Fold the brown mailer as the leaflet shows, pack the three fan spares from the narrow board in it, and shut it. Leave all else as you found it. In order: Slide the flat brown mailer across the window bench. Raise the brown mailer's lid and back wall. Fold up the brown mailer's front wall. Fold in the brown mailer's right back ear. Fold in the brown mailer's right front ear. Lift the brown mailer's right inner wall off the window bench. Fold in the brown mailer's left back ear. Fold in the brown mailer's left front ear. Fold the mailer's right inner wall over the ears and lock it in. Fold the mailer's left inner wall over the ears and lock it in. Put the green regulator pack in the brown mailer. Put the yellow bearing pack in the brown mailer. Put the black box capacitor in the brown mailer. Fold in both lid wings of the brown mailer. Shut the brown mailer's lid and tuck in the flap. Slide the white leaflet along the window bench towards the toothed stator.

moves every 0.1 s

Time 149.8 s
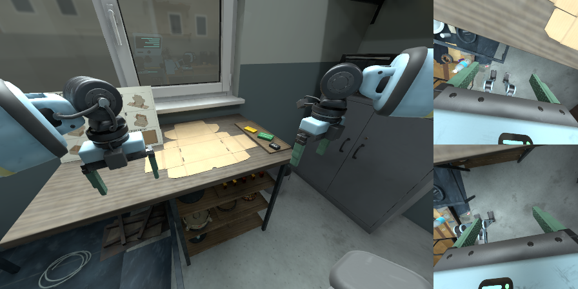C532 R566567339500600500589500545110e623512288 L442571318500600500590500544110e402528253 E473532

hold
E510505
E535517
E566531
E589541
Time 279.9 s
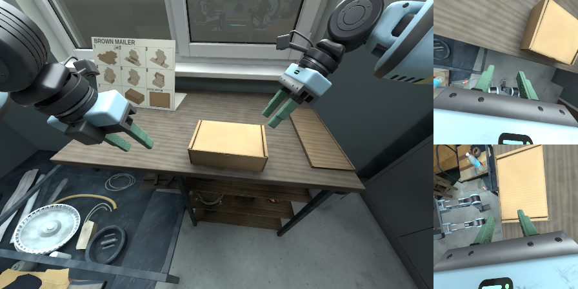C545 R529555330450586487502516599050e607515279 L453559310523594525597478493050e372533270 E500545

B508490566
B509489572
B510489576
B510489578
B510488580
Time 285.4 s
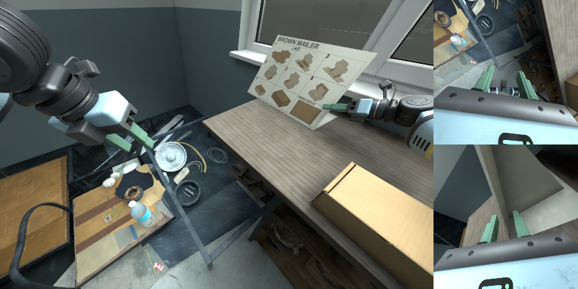C545 R604576382437536568576546546032e622553269 L453559310523594525597478493050e372533270 E500545

R500500500
hold
hold
hold
hold
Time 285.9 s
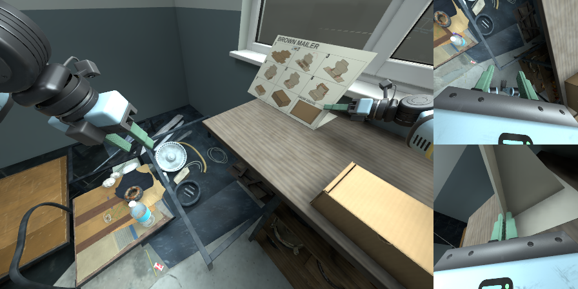C545 R604576382436536568576546546004e622553269 L453559310523594525597478493050e372533270 E500545

hold
hold
hold
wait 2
R502502499
R507502491500499498500
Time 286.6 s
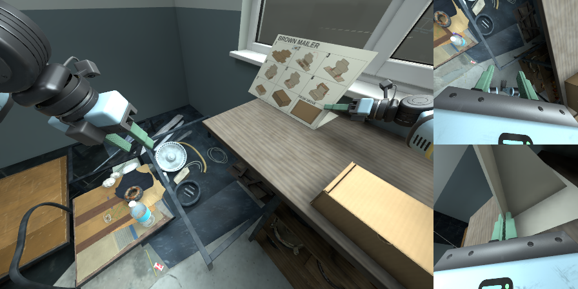C545 R604576382436535568575547546003e622554269 L453559310523594525597478493050e372533270 E500545

R513502481500498498500
R516502476500497498500
R516502476500497498500
R515502476500497499500
R515502477500497499500
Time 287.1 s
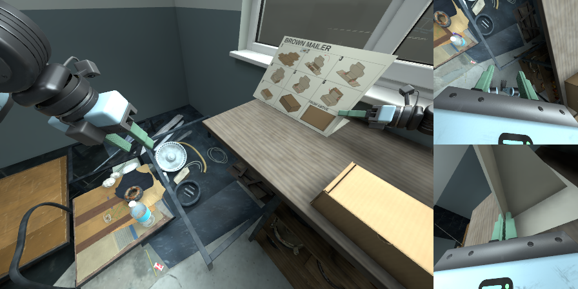C545 R611576371433535566573547549003e629554260 L453559310523594525597478493050e372533270 E500545

R512502481500497498500
R509502486500497498500
R505502492
hold
hold
R500502499500500498531
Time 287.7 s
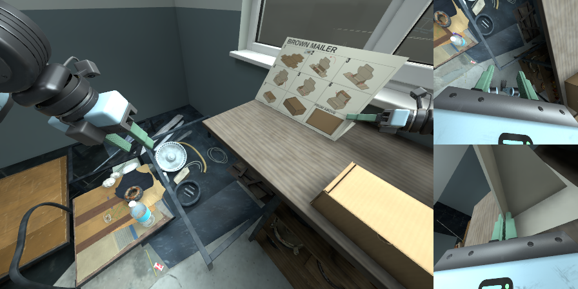C545 R615576365431535563571547552003e631554256 L453559310523594525597478493050e372533270 E500545

hold
hold
hold
hold
hold
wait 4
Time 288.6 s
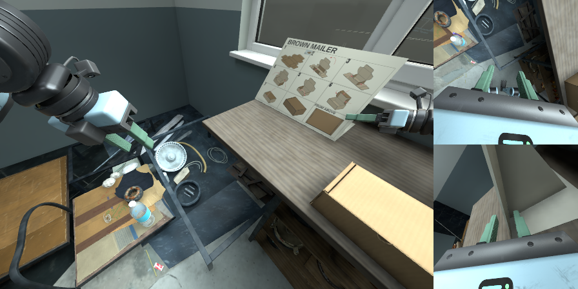C545 R615576365432536563572546552034e632554256 L453559310523594525597478493050e372533270 E500545

R503498497500500500510
R515489483
R524478466
R513469457
R495463456
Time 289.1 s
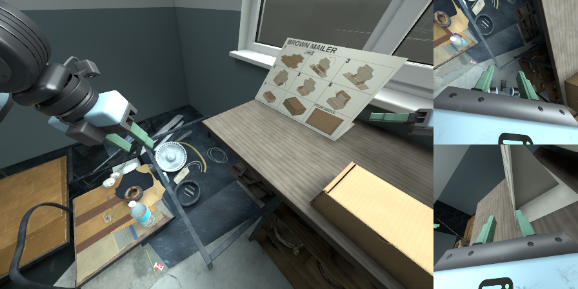C545 R621566351432536564573546551044e638549243 L453559310523594525597478493050e372533270 E500545

R484461456
R482462458
R485469465
R489478475
R494489487
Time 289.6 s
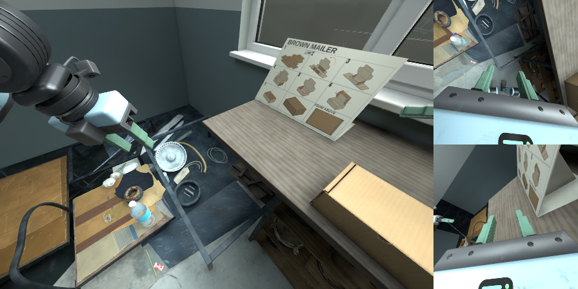C545 R614550332432536564573546551044e643538222 L453559310523594525597478493050e372533270 E500545

hold
hold
hold
hold
hold
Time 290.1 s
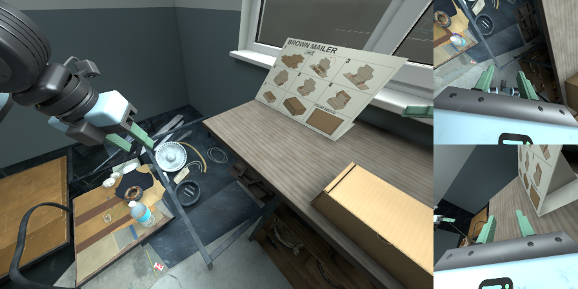C545 R614549332432536563572546552044e643538221 L453559310523594525597478493050e372533270 E500545

hold
hold
hold
hold
hold
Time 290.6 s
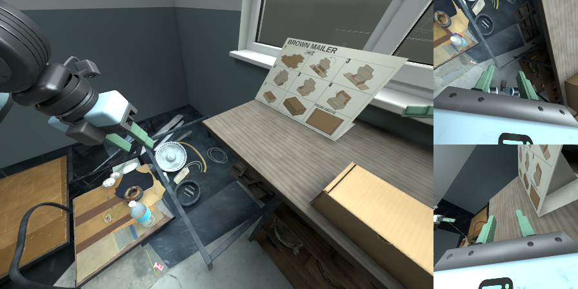C545 R614549332432536563572546552044e643538221 L453559310523594525597478493050e372533270 E500545

done
